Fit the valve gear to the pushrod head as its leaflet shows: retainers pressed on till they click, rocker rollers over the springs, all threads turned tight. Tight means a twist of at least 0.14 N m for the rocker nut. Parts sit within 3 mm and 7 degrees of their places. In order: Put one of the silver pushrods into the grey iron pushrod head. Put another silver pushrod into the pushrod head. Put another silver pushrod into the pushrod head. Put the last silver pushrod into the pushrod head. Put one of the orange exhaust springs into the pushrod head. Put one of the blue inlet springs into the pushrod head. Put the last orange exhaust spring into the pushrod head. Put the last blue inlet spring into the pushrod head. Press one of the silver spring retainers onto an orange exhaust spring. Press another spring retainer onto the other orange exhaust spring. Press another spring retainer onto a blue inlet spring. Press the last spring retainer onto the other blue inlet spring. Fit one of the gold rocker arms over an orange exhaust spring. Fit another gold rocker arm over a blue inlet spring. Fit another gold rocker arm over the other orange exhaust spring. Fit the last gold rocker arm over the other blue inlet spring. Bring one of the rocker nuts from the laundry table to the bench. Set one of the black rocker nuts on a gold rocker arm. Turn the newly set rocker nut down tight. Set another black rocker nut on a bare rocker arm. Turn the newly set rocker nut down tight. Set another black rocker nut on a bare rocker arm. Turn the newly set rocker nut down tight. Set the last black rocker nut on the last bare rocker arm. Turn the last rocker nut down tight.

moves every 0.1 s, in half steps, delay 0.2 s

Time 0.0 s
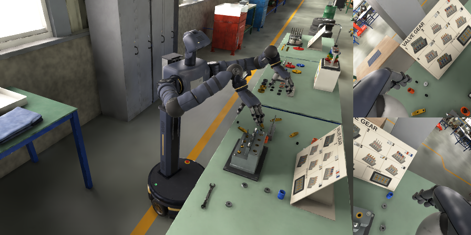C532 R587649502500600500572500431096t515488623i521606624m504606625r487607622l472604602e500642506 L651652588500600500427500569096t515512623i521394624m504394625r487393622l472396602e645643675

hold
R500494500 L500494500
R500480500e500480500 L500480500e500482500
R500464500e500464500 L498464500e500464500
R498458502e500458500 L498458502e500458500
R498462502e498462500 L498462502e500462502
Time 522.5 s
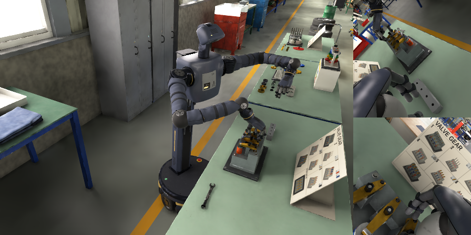C532 R610697529500600500599500483029t517523625i524567625m506566625r490540566l478539559e508666520 L673682627500600500562500578023t515473624i524434625m506434625r491460566l479461559e660647715

R506500483t497507499
R500500482t495506499
R494500479t493503499
R488500480t492500500
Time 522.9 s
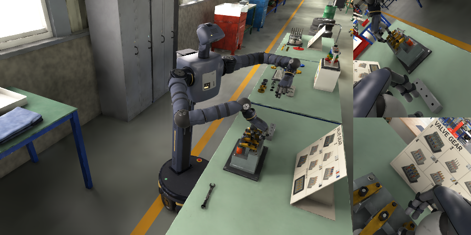C532 R612697527500600500599500483022t521529624i524567625m506566625r490540566l478539559e511666520 L673682628500600500562500578023t515473624i524434625m506434625r491460566l479461559e660647715

R483502488t493496500
R480504498t495493501
R481502504t498493501
R486500512t501493502
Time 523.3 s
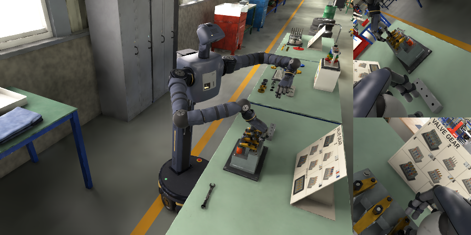C532 R610697524500600500598500483018t512533623i524567625m506566625r490540566l478539559e509666520 L673682627500600500562500578023t515473624i524434625m506434625r491460566l479461559e660647715

R494498515t503495501
R490498513t504497501
R483500510t505499500
R481500504t504502500
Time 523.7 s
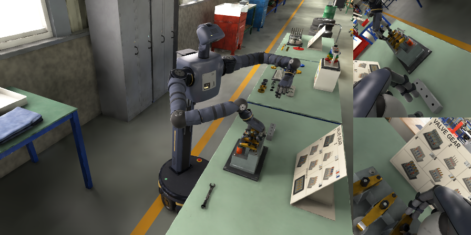C532 R607697526500600500599500483027t510524625i524567625m506566625r490540566l478539559e506667520 L673682627500600500562500578023t515473624i524434625m506434625r491460566l479461559e660647715

Rt502503500
hold
R500500500
hold
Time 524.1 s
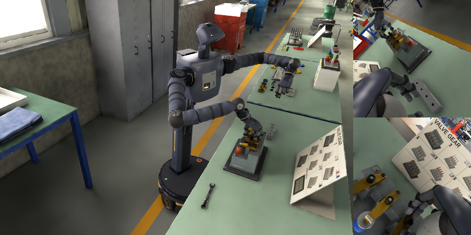C532 R604697527500600500599500483025t515526625i524567625m506566625r490540566l478539559e503667520 L673682627500600500562500578023t515473624i524434625m506434625r491460566l479461559e660647715

R506500499
R516500498
R520500500
R515500506
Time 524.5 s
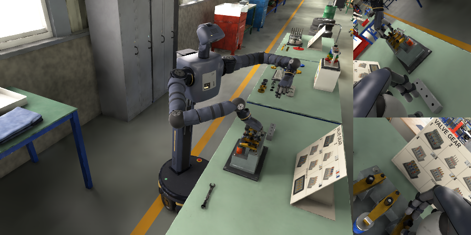C532 R606697527500600500599500483024t515527625i524567625m506566625r490540566l478539559e504667520 L673682627500600500562500578023t515473624i524434625m506434625r491460566l479461559e660647715

R513500510t500502499
R515500508t501505499
R518498502t501507499
R519498496t501509498
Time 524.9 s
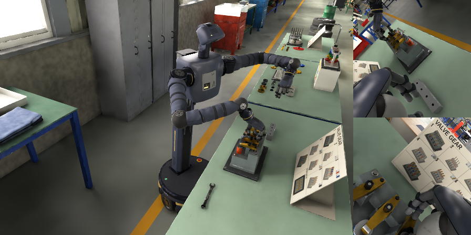C532 R609697528500600500599500483029t514522625i524567625m506566625r490540566l478539559e507667520 L673682627500600500562500578023t515473624i524434625m506434625r491460566l479461559e660647715

R515500490t499510498
R510500483t497510498
R502500480t495507498
R494500479t494503499
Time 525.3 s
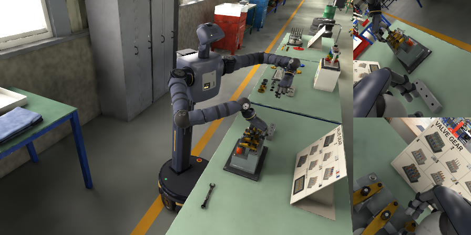C532 R612697528500600500599500483023t519528624i524567625m506566625r490540566l478539559e510667520 L673682628500600500562500578023t515473624i524434625m506434625r491460566l479461559e660647715

R488502484t496499500
R483502492t498497501e482496498
R484500500t499495502e482496498
R485498506t500494502e486496498
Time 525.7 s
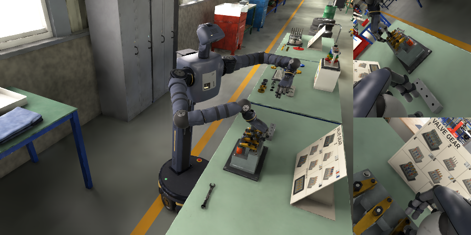C532 R611697524500600500598500483017t513534622i524567625m506566625r490540566l478539559e510667520 L673682627500600500562500578023t515473624i524434625m506434625r491460566l479461559e660647715

R486500512t502493502
R492502517t504493501
R498500518t505496501
R506498519t506498500
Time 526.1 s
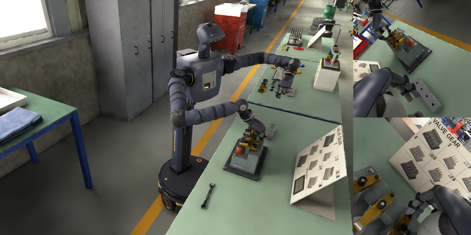C532 R608697525500600500599500483024t511528624i524567625m506566625r490540566l478539559e506666520 L673682627500600500562500578023t515473624i524434625m506434625r491460566l479461559e660647715

R512500514t505501500
R515500506t503503500
R516500500
R515500494t500505499
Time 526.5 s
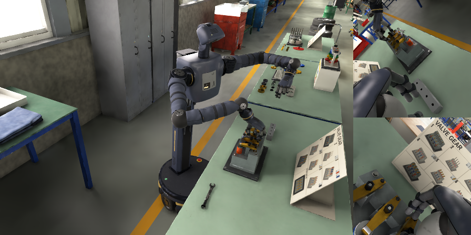C532 R609697529500600500599500483029t517522625i524567625m506566625r490540566l478539559e507666520 L673682627500600500562500578023t515473624i524434625m506434625r491460566l479461559e660647715

R511500489t498505499
R508500485t496506499
R502500482t495505499
R494500479t493503499
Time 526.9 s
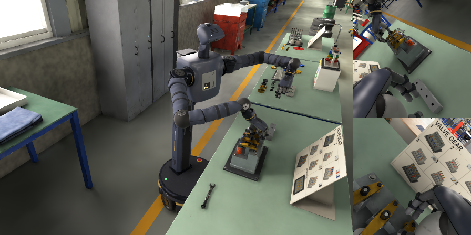C532 R612697528500600500599500483024t521527625i524567625m506566625r490540566l478539559e511666520 L673682628500600500562500578023t515473624i524434625m506434625r491460566l479461559e660647715

R486500480t492501499
R482502486t492497500
R480504496t494494501
R481502506t497492502
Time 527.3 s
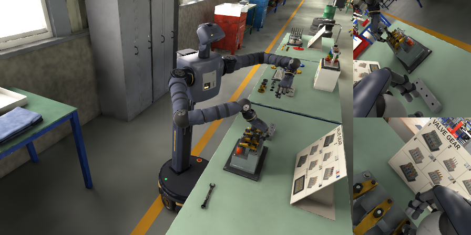C532 R611697525500600500598500483017t515535622i524567625m506566625r490540566l478539559e510666520 L673682627500600500562500579023t515473624i524434625m506434625r491460566l479461559e660647715

R486500512t500494502
R494500515t502495501
R500500516t504497501
R504500515t504499500
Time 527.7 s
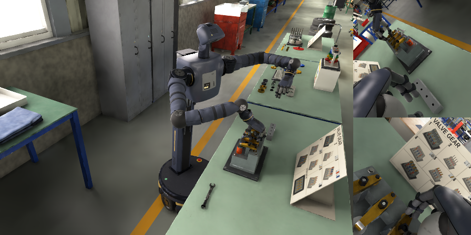C532 R608697526500600500599500483025t510526624i524567625m506566625r490540566l478539559e506666520 L673682627500600500562500578023t515473624i524434625m506434625r491460566l479461559e660647715

R510500513t505502500
R515498508t504504500
R516498500t503506499
R517500494t502508499
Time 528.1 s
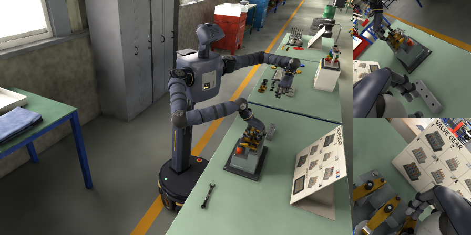C532 R609697529500600500599500483030t514521625i524567625m506566625r490540566l478539559e507667520 L673682627500600500562500578023t515473624i524434625m506434625r491460566l479461559e660647715

R513500490t500509498
R510500483t498509498
R502500480t496507499
R494500479t494504499
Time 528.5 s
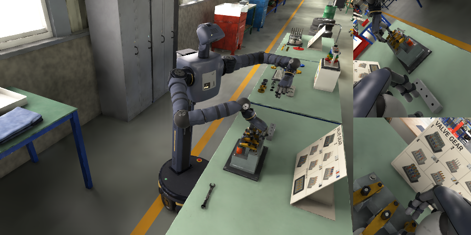C532 R612697528500600500599500483025t520526624i524567625m506566625r490540566l478539559e510667520 L673682627500600500562500578023t515473624i524434625m506434625r491460566l479461559e660647715

R486502482t494500500
R483502490t496497501
R482502498t497494502
R483500504t499492502
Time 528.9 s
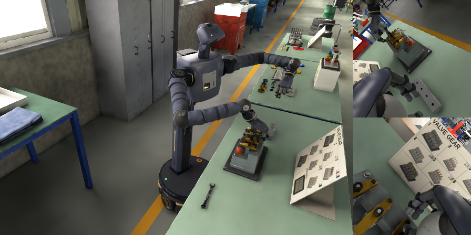C532 R611697524500600500598500483016t515536622i524567625m506566625r490540566l478539559e510667520 L673682627500600500562500578023t515473624i524434625m506434625r491460566l479461559e660647715

R486500512t501492502
R490500517t503492501
R490500515t505495501
R482498512t505498500
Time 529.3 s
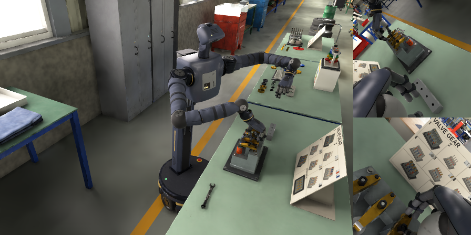C532 R608697525500600500599500483024t510527624i524567625m506566625r490540566l478539559e506667520 L673682627500600500562500578023t515473624i524434625m506434625r491460566l479461559e660647715

R481498506t503501500
Rt501502500
Rt500503500
hold
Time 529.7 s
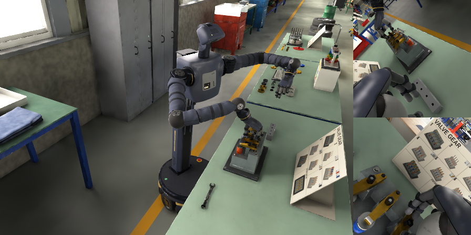C532 R605697528500600500599500483027t515525625i524567625m506566625r490540566l478539559e503667520 L673682627500600500562500578023t515473624i524434625m506434625r491460566l479461559e660647715

R500500500
R506500499
R516500498
R520500500e520492498
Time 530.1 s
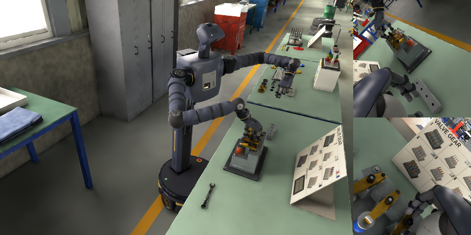C532 R605697527500600500599500483024t515527625i524567625m506566625r490540566l478539559e503667520 L673682627500600500562500578023t515473624i524434625m506434625r491460566l479461559e660647715

R515500506
R513500510
R515500510t501505499
R518500502t502507499
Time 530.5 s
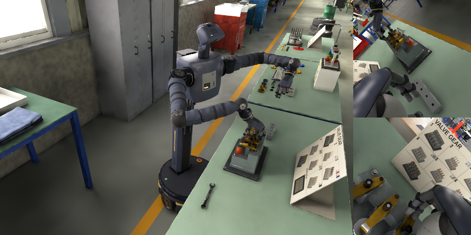C532 R608697528500600500599500483028t514523625i524567625m506566625r490540566l478539559e506666520 L673682627500600500562500578023t515473624i524434625m506434625r491460566l479461559e660647715

R519500496t501508498
R515500490t500510498
R510500481t498509498
R503500478t496506498
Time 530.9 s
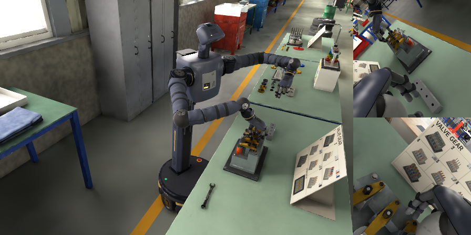C532 R611697529500600500599500483027t518525625i524567625m506566625r490540566l478539559e510666520 L673682627500600500562500578023t515473624i524434625m506434625r491460566l479461559e660647715

R492500479t494502499
R488500486t496498500
R485500494t497496501
R484500500t499495502
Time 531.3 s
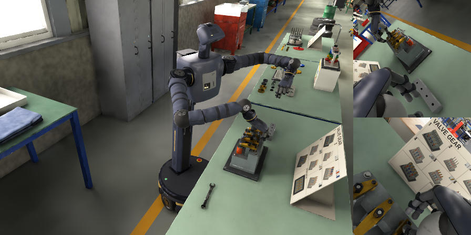C532 R612697525500600500598500483017t515534622i524567625m506566625r490540566l478539559e510666520 L673682627500600500562500578023t515473624i524434625m506434625r491460566l479461559e660647715

R485500506t500494502
R486502512t502493502
R490500517t504493502
R490498517t505495501
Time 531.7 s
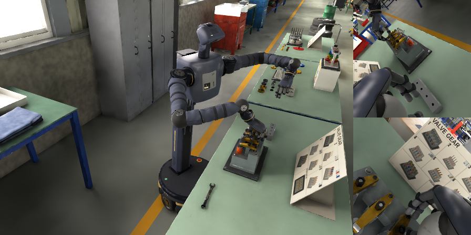C532 R608697525500600500599500483020t510531623i524567625m506566625r490540566l478539559e507666520 L673682627500600500562500578023t515473624i524434625m506434625r491460566l479461559e660647715

R482498512t506498501
R483498504t503501500
R490500501t500502499
Rt499503499
